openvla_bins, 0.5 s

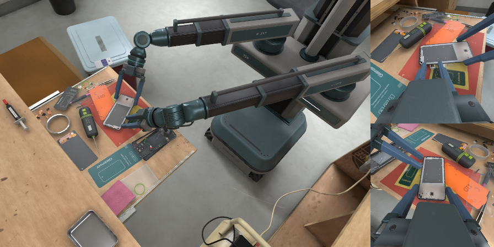R -238 -98 994, -30 94 19, -94 -32 11, 73. L -222 -6 939, -78 8 62, 31 -81 50, 30. Camera 1567, 8 -50 -87

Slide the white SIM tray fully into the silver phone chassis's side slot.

128 128 128 128 128 128 202 137 127 124 134 93 77 95
